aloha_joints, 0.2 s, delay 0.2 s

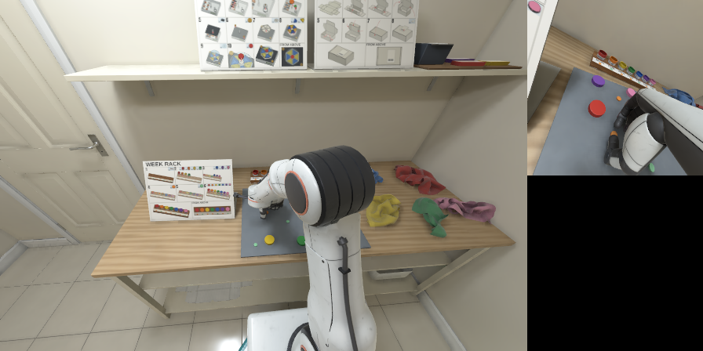R joints -16 19 122 -78 30 97, 614 81 12, 0 0 -100, 89 -45 0, 6, tips 24 47 155, 25 87 157, 9 62 105, -14 57 94, -31 56 84. Torso joints 458. Base. Camera 27 149 736, 77 -7 -63, -9 -100 0
[-0.280, 0.338, 2.129, -1.354, 0.526, 1.689, 0.04, 0.024, 0.047, 0.155, 0.025, 0.087, 0.157, 0.009, 0.062, 0.105, -0.014, 0.057, 0.094, -0.031, 0.056, 0.084, 0.458, 0.000, 0.000, 0.000]

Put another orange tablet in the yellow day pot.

[-0.281, 0.345, 2.131, -1.373, 0.524, 1.712, 0.00, 0.024, 0.052, 0.155, 0.026, 0.080, 0.157, 0.008, 0.062, 0.105, -0.014, 0.058, 0.093, -0.030, 0.056, 0.084, 0.458, 0.000, 0.000, 0.000]
